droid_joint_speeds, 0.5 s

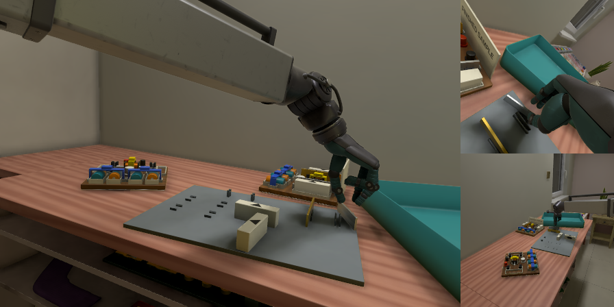R joints 47 80 304 -30 -54 53, 589 -679 63, -1 0 -100, 3 -100 0, 17, tips 15 32 122, 24 63 123, 6 64 123, -8 31 78, -18 32 70. Torso joints 703. Base. Camera -6 -466 244, 98 7 -18, 8 -99 6

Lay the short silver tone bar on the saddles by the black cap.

[0.00, -0.05, 0.015, -0.01, 0.06, 0.01, 0.83, 0.000, 0.000, 0.000, 0.000, 0.000, 0.000, 0.000, 0.000, 0.000, 0.000, 0.000, 0.000, 0.000, 0.000, 0.000, 0.000, 0.000, 0.000, 0.000]
